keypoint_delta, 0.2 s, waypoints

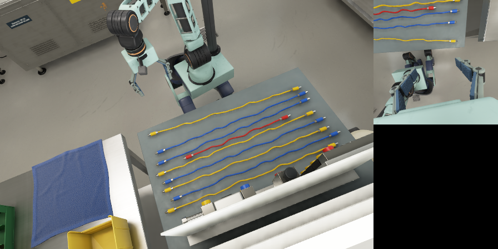R -255 689 529, 1 100 -3, -86 0 -51, 114. Camera 934, -17 88 44, 98 19 0

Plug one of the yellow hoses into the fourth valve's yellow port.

R543510489473498484541499502
